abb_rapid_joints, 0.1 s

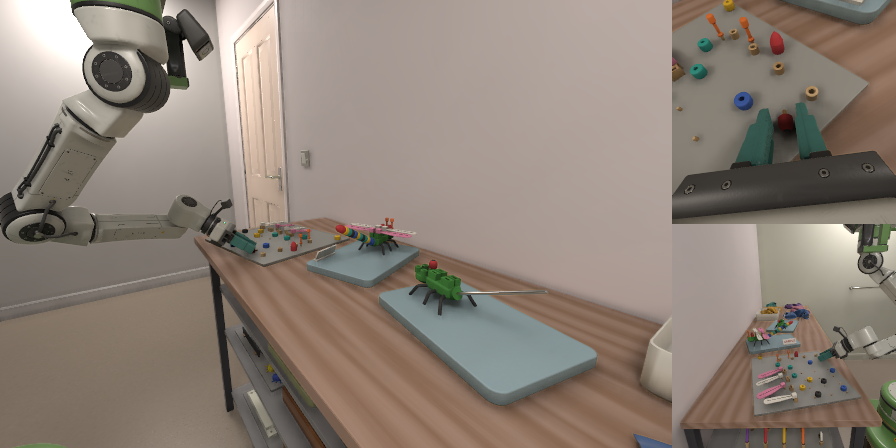R joints -152 47 126 110 -88 -49 -109, 594 183 32, 75 -32 -57, -40 -92 0, 28. Torso joints 517. Base. Camera 306 -750 325, 54 81 -23, 83 -55 -1
MoveAbsJ [-152.2,47.1,126.3,109.9,-88.5,-48.5,-109.2], vmax, fine, tool0;
g_MoveTo 28.2;
Set_torso [516.8];
Set_base [0.0,0.0,0.0];

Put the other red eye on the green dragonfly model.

MoveAbsJ [-152.1,47.1,126.4,109.9,-88.5,-48.5,-109.2], vmax, fine, tool0;
g_MoveTo 20.2;
